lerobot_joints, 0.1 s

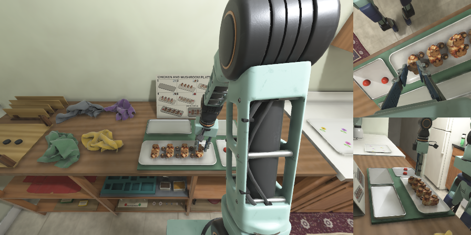R joints -15 21 -15 125 10 34 3, 417 11 977, 1 0 -100, 18 98 0, 30. Torso joints 427. Base. Camera 2 136 1568, 73 0 -68, 1 -100 0
{"j1.pos": -14.9, "j2.pos": 21.3, "j3.pos": -15.0, "j4.pos": 124.8, "j5.pos": 9.6, "j6.pos": 34.3, "j7.pos": 3.1, "grip.pos": 22, "t1.pos": 426.7, "forward.pos": 0.0, "left.pos": 0.0, "turn_left.pos": 0.0}

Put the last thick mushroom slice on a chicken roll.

{"j1.pos": -15.0, "j2.pos": 21.6, "j3.pos": -14.6, "j4.pos": 125.5, "j5.pos": 10.1, "j6.pos": 33.9, "j7.pos": 3.3, "grip.pos": 22, "t1.pos": 426.7, "forward.pos": -0.2, "left.pos": 0.0, "turn_left.pos": 0.0}
